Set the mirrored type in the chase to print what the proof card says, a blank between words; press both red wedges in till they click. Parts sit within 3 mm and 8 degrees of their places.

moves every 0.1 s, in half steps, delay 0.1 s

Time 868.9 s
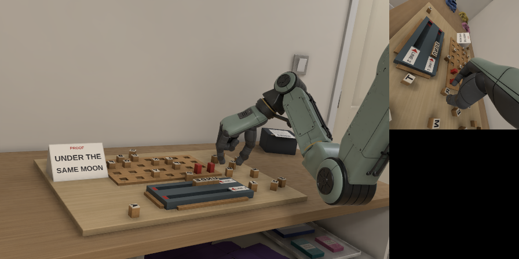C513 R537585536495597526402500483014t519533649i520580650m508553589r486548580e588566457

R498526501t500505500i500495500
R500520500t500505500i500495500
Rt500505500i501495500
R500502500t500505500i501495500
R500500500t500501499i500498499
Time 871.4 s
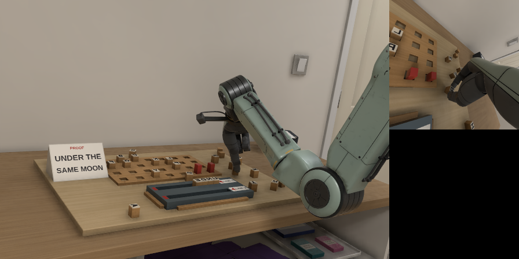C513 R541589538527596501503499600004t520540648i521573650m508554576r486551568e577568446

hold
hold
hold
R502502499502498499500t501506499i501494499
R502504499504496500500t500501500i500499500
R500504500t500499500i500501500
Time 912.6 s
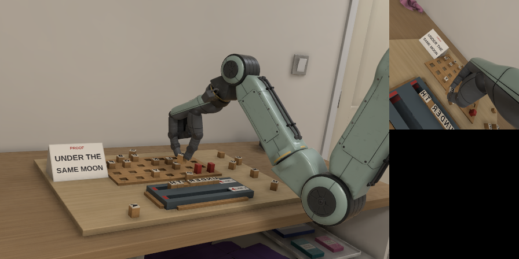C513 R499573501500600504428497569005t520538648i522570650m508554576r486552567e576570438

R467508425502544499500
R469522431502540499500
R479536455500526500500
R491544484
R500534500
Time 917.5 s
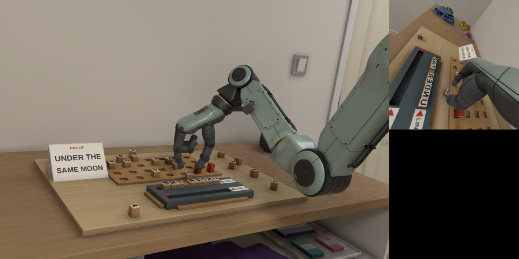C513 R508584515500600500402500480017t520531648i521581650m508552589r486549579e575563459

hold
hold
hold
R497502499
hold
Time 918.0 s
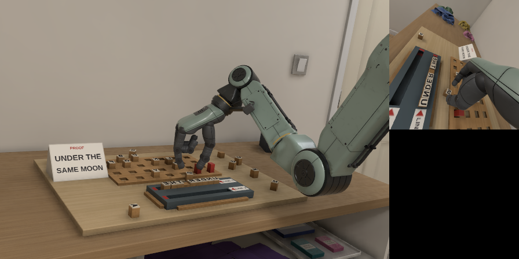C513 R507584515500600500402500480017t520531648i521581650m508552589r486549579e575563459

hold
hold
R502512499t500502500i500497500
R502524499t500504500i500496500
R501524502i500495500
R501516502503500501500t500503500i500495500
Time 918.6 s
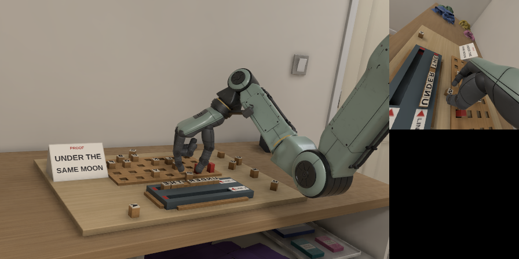C513 R508588515500600499402500481013t520533648i521579650m508552589r486549579e576564458

R500508500t499503500i500495500
Rt500503500i501495500
Rt500503500i501495500
Rt500503500i500495500
R500496500t500499500i500499499
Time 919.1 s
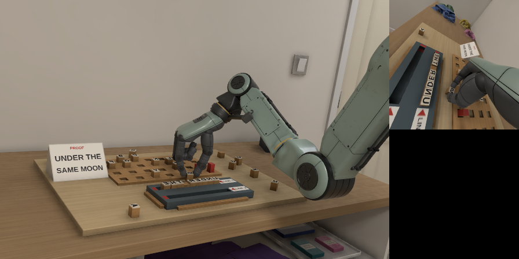C513 R507589515500600501402500481006t519537648i521572651m508552589r486549579e576564457

R503476497500504500500t500504499i500496498m500500499r500500499
R508454492500512500500t501508498i501492497m500500496r500500496
R522454480500534500500t501510498i501492498
R536466466499556498500i501492498m500500496r500500496
R545476457499568498500t501510498i501491498m500500496r500500497
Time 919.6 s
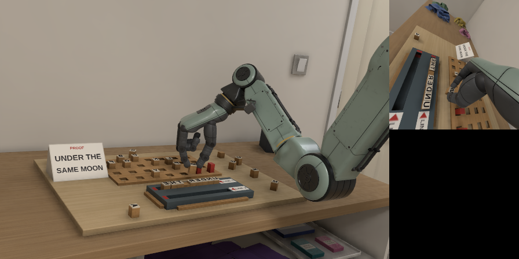C513 R511581513500600501400500499004t519538648i521571650m508552586r486549576e580567451

R550488453500576500500m500500496r500500497
R552498448500582500500m500500496r500501497
R553502450500582500500
R551504451499580498500t501509497m500500496r500501497
R541512459499568498500
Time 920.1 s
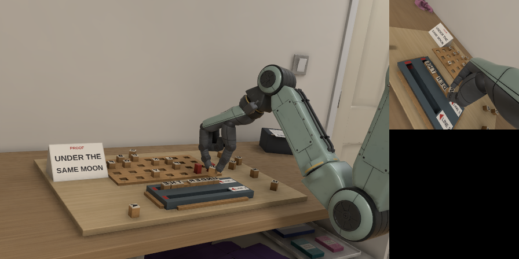C513 R525579499500600500426500567004t519538649i521570650m508553581r486550571e593574426

R532520472501550497500m500500497r500501497
R519518483501528497500m500501497
R507508495500510500500
R500502500r500501499
R500502500499500498500
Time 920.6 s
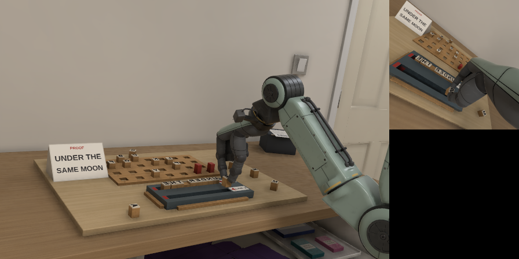C513 R531582494500600500451499587005t520538648i521571650m508554576r486551568e598574419

hold
hold
R500504500503500501500
R500512500505502502500
R502518499505502502500
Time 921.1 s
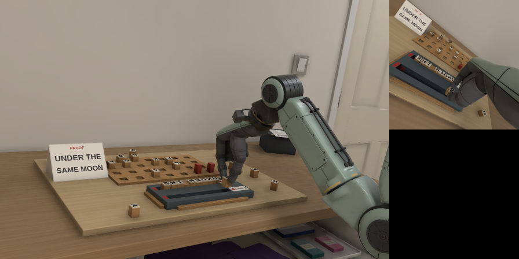C513 R531582494500600501451499587005t520538648i521571650m508554576r486551567e600574418

R501518502
R500512500501500502500
R500506500
hold
hold
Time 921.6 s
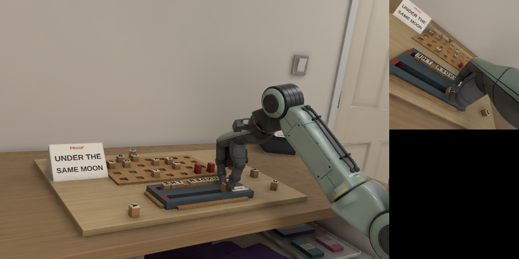C513 R531586494499600503452497588005t520538648i521571650m508554576r486551567e602574416

hold
hold
R503504501t500506499i501493498
R503510503t500502500i500498500
R503510503t500499500i500501500
R503506501
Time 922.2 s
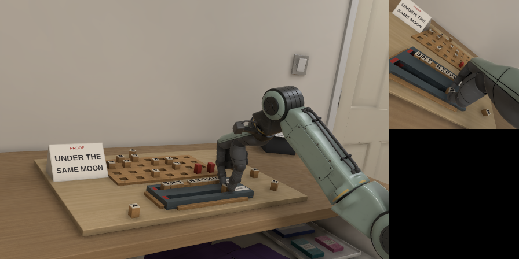C513 R531587495499600503452497588006t519537649i521572651m508554576r486551567e602574415

R503500501t500499500i500501500
Ri500501500
R500496500t500497500i499503500
R497492499t500493500i499508499m500500502r500498504
R491482493m500499509r500497507
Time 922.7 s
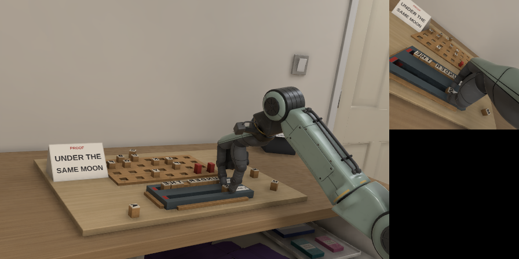C513 R531586494498600503452496588014t519532649i521577650m508554577r486550570e602574415

R483474485501500497500t500497500m500500507r500498509
R462476470502500495500m500500504r500499507
R441486453503498492500t501502500m500498505r500500505
R429494445502498490500m500498505
R426496442502498490500t500501500r500500502
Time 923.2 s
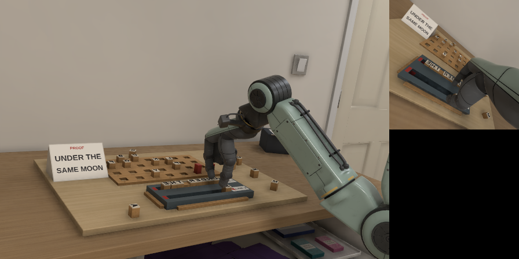C513 R520582485504600506451497587015t520531648i520581650m508551586r486549579e597574420

R423498439502498490500m500501502
R416500433502498488500m500501502
R410502429502498488500
R407502428504498490500m500501502
R409500427504498490500
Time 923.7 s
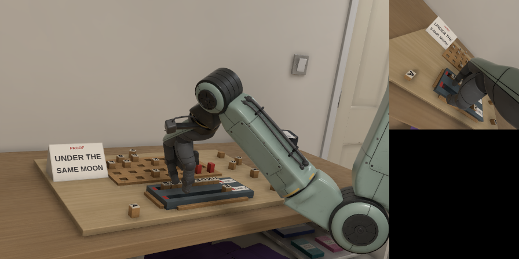C513 R497582467515598510450498587016t519532648i520581650m508552589r486548580e578572423

R413502430502498490500
R422504437502498490500
R444510454501498493500
R467514473501500497500
R486512488500500500500
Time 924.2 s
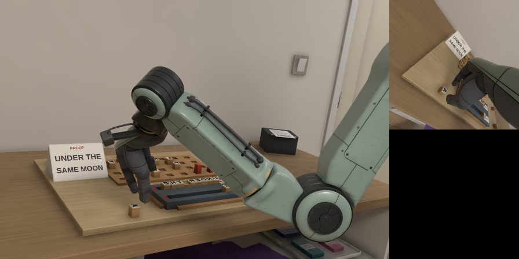C513 R479584452523596514449500586016t519532648i520581650m508552590r486548580e562567420

hold
hold
hold
hold
hold
R501498502
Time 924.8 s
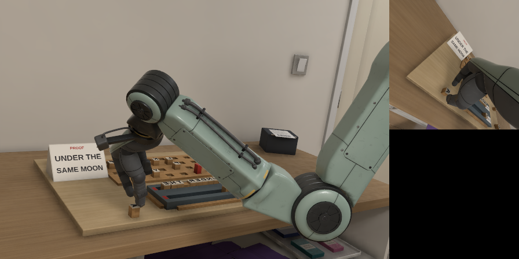C513 R479584452522597513449500586016t519532648i520581650m508552590r486548580e562567420

hold
hold
R500502500i500501500
R501514502t500503500i500497500
R503526503t500504500i500496500
R503524501t500504500
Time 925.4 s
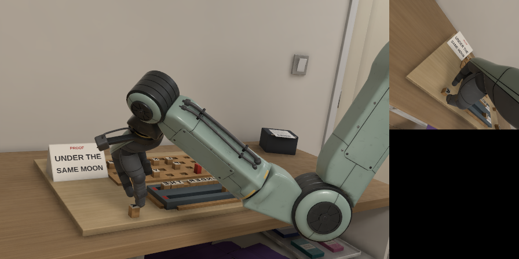C513 R479586452522597513449500586014t519533648i520580650m508552590r486548580e563568420

R500516500t500504500i500496500
R500508500t500503500i501496500
Rt500503500i501496500
Rt500504500i501496500
Ri500496500
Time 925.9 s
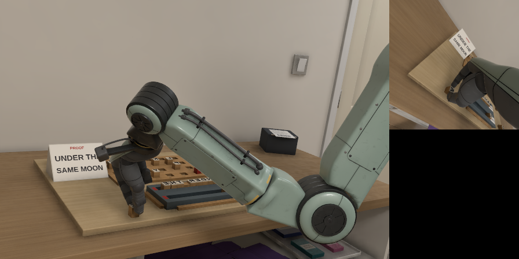C513 R479589452522597513449500586006t520538649i521574650m508553590r486548580e564568420

R501496502t500501500i500499500
R503476503499498498500t500504498i500495498m500500498r500500498
R510456509500490500500t501508497i501492497m500499496r500500496
R532454526500468500500t501509497i501491497
R555464540500446500500t501509498m500500496r500500496
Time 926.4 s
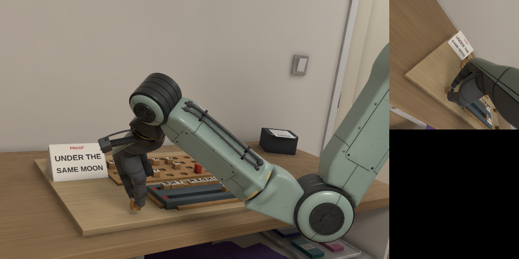C513 R481583454521597515443500582004t520539648i521572650m508552587r486549577e566569421

R563474547500440500500m500500496r500500497
R559488547501442502500m500500496r500500497
R553498543501446502500m500500496r500501497
R552500541500448500500
R551500539500450500500m500500496r500501497
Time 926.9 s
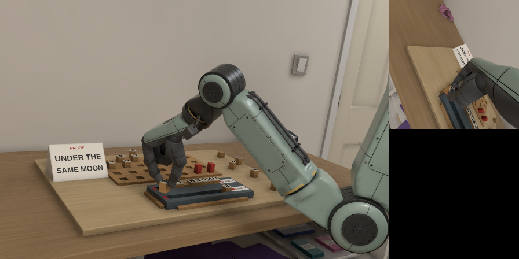C513 R496579467510597523409499541003t520540648i521572650m508552581r486549572e587573423

R550500538500452500500
R548500537501454502500m500500497r500501497
R546500537501454502500
R546502537500454500500m500501498r500501498
R547504539499452498500
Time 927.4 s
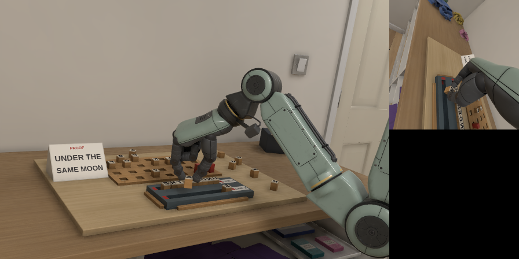C513 R509578477497597526400498497003t520540648i521572650m509552577r486551568e593574424

R547504541499452498500
R547504541499452498500
R542512534500458500500
R533518527500466500500
R519514514499482498500
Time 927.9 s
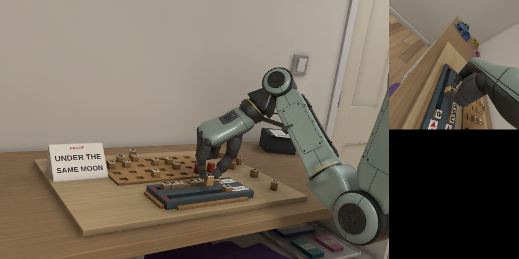C513 R522581488485596522412497453004t520540648i521572650m509553576r486551567e591573432

hold
hold
hold
R499508498
R499516498501500497500
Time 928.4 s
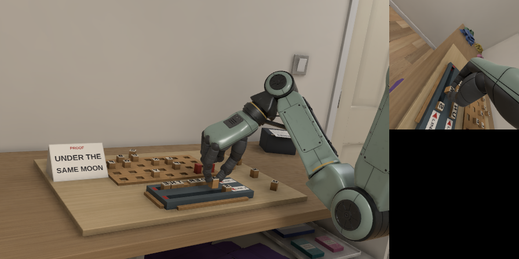C513 R522582488486597521413498452004t520540648i521572650m509553576r486551567e591573433

R500518500
R500516500
R500510500
hold
hold
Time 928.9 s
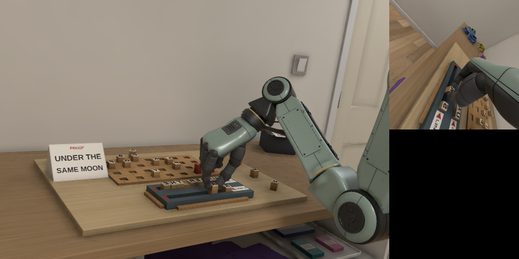C513 R522586488487597522413499452004t520540648i521572650m509553576r486551567e591573431

R500504500t500507498i501494498m500501500r500501500
R500510500t500502499i500498499m500501500r500501500
R500508500t500499500i500501500m500499500r500499500
R500504500m500499500r500499500
Rt500499500i500501500
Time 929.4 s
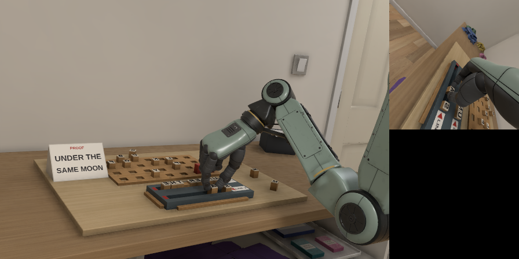C513 R522587488487597522413499451006t519539648i521573650m509553576r486551567e592573430

R499498498t500499500
R499496498t500497500i499503500
R501492502t500494500i499505500m500500502r500499503
R502474506500502500500i499505500m500500505r500499506
R509456516498512501500m500499505r500498509
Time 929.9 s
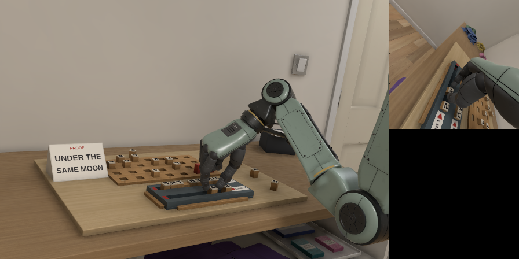C513 R522584488487597522412499452014t519533648i520578650m509553578r486550570e591573432

R530460552492544497500i500502500m499499509r500499507
R554476588487576495500r500499506
R567490609486592497500m499501505
R569496614485596500500m500500503
R572500615486598502500m500500503r500500501
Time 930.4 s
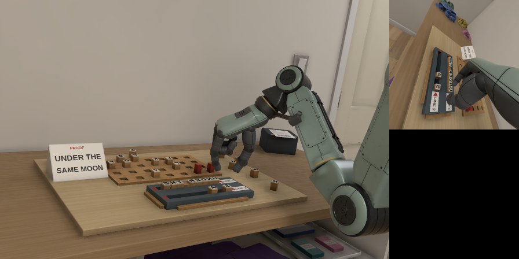C513 R535578508500599515400498508015t519532648i521581650m508552587r487548579e591572438

R574502615486598504500m500500502
R573504613487598505500
R568512606490590506500
R552524578495566504500
R529532544501538502500
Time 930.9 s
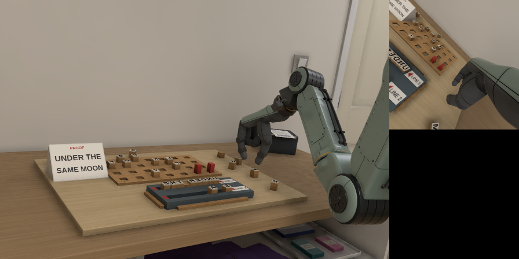C513 R554581538500600499445501584015t519532648i521581650m508552589r487548580e592570446

R511524517503518501500
R503510503
hold
hold
hold
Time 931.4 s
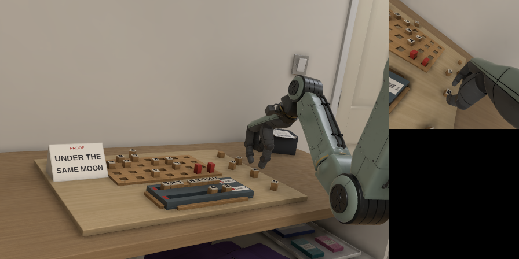C513 R556584541500600500452500588015t519532648i521581650m508552589r487548580e592571444

hold
hold
hold
R498500501
hold
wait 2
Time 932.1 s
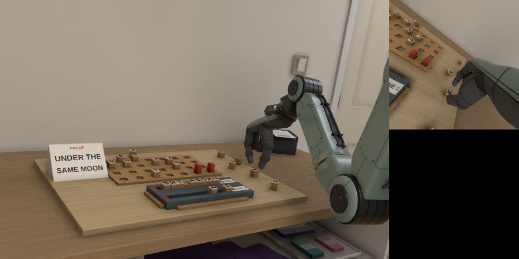C513 R556584541500600500452500588015t519532648i521581650m508552589r487548580e592571444

R502514499t500502500i500498500
R502526499500502500500t500504500i500496500
R502524499
R500514500t500503500i500496500
R501508502t500503500i500496500
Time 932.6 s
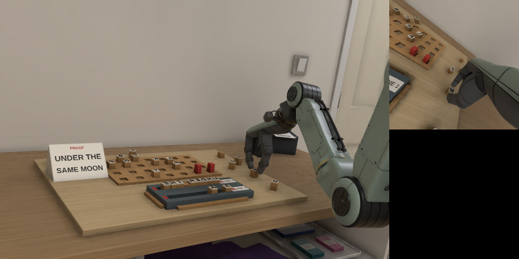C513 R556589540500600500453500588009t519536648i521576650m508552589r487548580e593571442

Ri500496500
R500500500t500503500i500496500
Rt500503500i500496500
R499496498t500503500i501495500
R496474495t500502499i500497499
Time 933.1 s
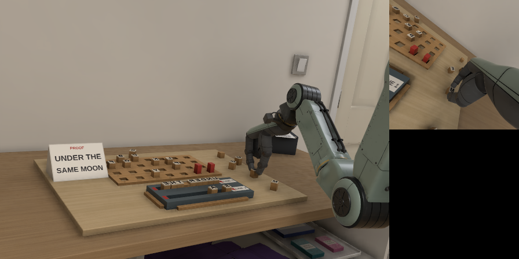C513 R556588540500600500453500588005t519538649i521572651m508552589r487548580e593571442

R489452485t501506498i501494497m500500497r500501497
R468446455t501509497i501491497m500500496r500500496
R444452422499498498500
R431466401t501509498m500500496r500500497
R426480394m500500496r500500497
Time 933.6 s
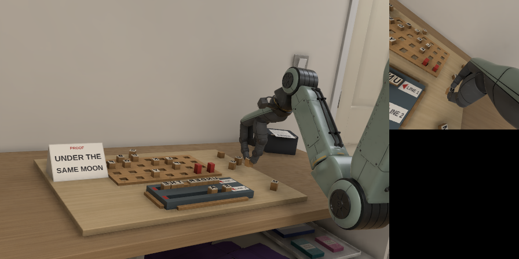C513 R545577525501600501452500588004t520539648i521571650m508552585r487548575e590572438

R426488394m500500496r500500497
R427490398m500500496r500501497
R429490402496498502500m500500496r500501497
R432490405
R436498409498498501500m500501497r500501497
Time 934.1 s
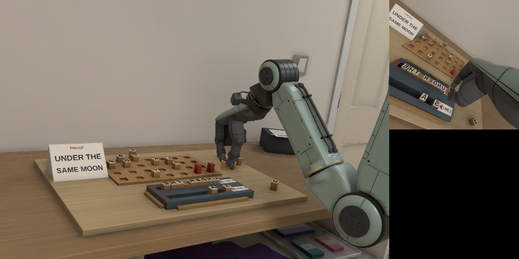C513 R526573498500600500452500588004t520539648i521571650m508552579r486550571e590573428

R441512414
R458528440
R480546474m500501498r500501498
R496542495
R501520502
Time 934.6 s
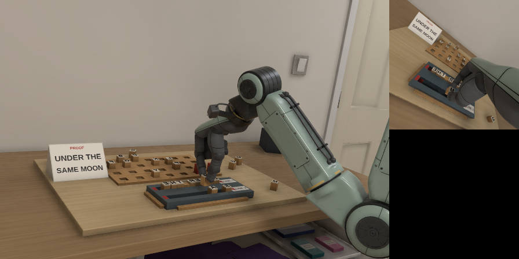C513 R517582485501600500451500587005t520539648i521571650m508554575r486551567e594574422

hold
R500500500
hold
R503504501501500502500
R506512504504500505500
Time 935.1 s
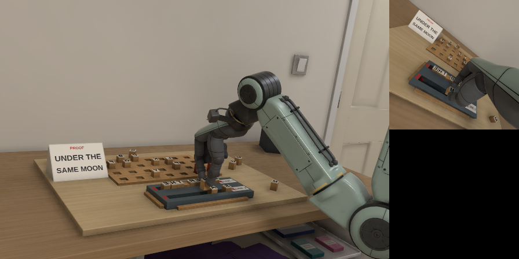C513 R517582485500600500451500587005t520539648i521571650m508554575r486551567e595574422

R506516504
R503518501
R500512500
R500506500
hold
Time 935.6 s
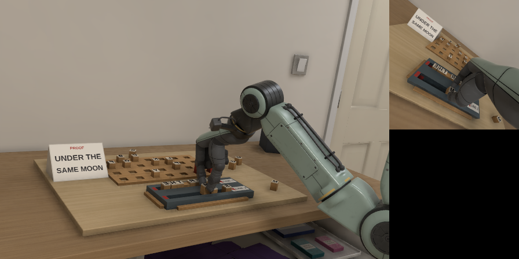C513 R518586486498600501451498587005t520539648i521572650m508554575r486551567e598574419

hold
hold
hold
R500504500
R503508501
